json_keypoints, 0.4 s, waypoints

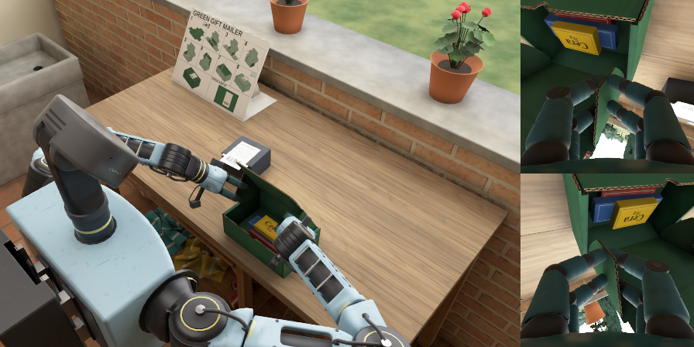R 481 -98 141, 58 42 -70, -20 90 38, 0, tips 18 -8 127, 19 6 128, -19 8 128, -19 -6 127. L 479 101 139, 61 -38 -69, 15 92 -37, 0, tips 19 7 128, 19 -7 129, -19 -7 130, -19 6 128. Base. Camera -116 -549 1045, 52 50 -69, 69 -72 0
{"right": {"points": [411.0, -149.3, 224.6, 482.6, -107.3, 137.4, 478.6, -89.3, 145.1], "thumb": [18.3, -7.7, 126.6], "index": [18.6, 6.1, 128.0], "middle": [-18.6, 7.8, 128.3], "ring": [-18.6, -5.7, 127.2]}, "left": {"points": [406.2, 147.0, 222.3, 480.8, 110.2, 135.2, 477.7, 91.9, 142.7], "thumb": [18.6, 6.5, 127.9], "index": [18.6, -6.7, 129.3], "middle": [-18.6, -7.1, 129.7], "ring": [-18.6, 5.9, 128.0]}, "base": [0.0, 0.0, 0.000]}

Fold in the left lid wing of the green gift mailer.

{"right": {"points": [390.0, -151.6, 198.6, 475.2, -110.3, 124.3, 470.2, -92.2, 131.2], "thumb": [18.4, 2.2, 121.8], "index": [18.6, -16.2, 112.9], "middle": [-18.6, -18.2, 109.7], "ring": [-18.6, 16.0, 114.0]}, "left": {"points": [384.4, 145.6, 197.9, 471.1, 108.3, 123.1, 466.8, 90.0, 129.9], "thumb": [18.7, -7.5, 121.9], "index": [18.6, 19.8, 111.0], "middle": [-18.6, 22.0, 108.9], "ring": [-18.6, -18.0, 112.8]}, "base": [-0.1, 0.1, 0.000]}
